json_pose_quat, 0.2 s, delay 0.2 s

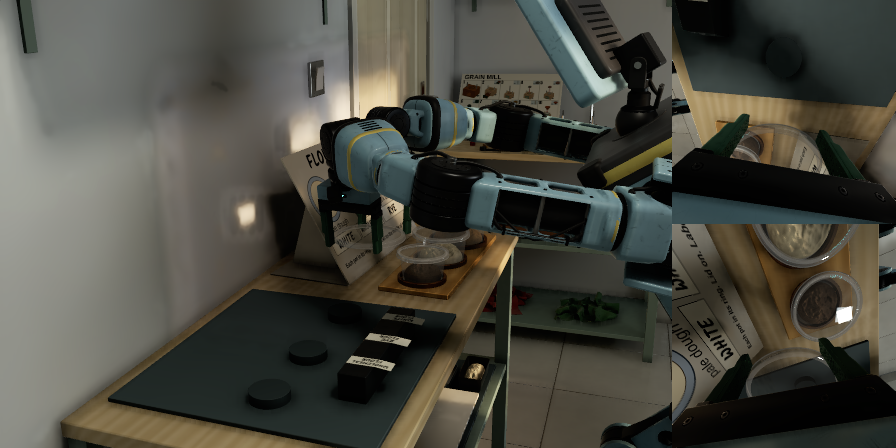R 613 -5 928, 0 13 -99, -99 14 2, 93. L 631 125 928, -2 -12 -99, 99 -14 0, 93. Base. Camera 137 1388 1370, 37 -88 -28, -93 -38 -3
{"right": {"position": [0.613, -0.005, 0.928], "rotation": [0.042, -0.652, 0.755, 0.047], "gripper": 0.093}, "left": {"position": [0.631, 0.125, 0.928], "rotation": [0.041, 0.752, 0.656, -0.047], "gripper": 0.093}, "base": [0.000, 0.000, 0.000]}

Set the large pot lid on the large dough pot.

{"right": {"position": [0.612, 0.000, 0.929], "rotation": [0.050, -0.651, 0.755, 0.052], "gripper": 0.092}, "left": {"position": [0.629, 0.118, 0.929], "rotation": [0.046, 0.755, 0.652, -0.053], "gripper": 0.092}, "base": [-0.006, -0.006, -0.040]}
